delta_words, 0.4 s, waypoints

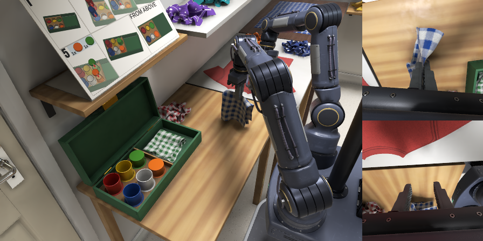R 322 683 1131, -22 90 -38, 87 0 -49, 41. L 184 645 916, -4 100 3, -71 -1 -70, 2. Base. Camera 802, -5 64 77, 100 8 0

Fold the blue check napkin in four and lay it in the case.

R right 0 L left 22 up 4 near 31 cw 13 tipleft 2 open 1 B500500500
